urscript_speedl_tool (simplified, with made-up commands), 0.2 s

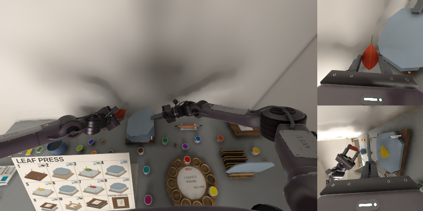R -29 570 422, -93 36 -4, 36 93 1, 4. L -226 542 429, 21 63 75, 53 58 -63, 51. Base. Camera 711, 0 74 68, 100 0 0

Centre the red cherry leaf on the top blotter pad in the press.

right: speedl(in_tool([0.001, 0.050, 0.022, 0.00, 0.00, 0.00]), a=5)
right: rq_move(255)
left: speedl(in_tool([0.000, 0.000, 0.000, 0.00, 0.00, 0.00]), a=5)
left: rq_move(138)
set_base([0.000, 0.000, 0.00])
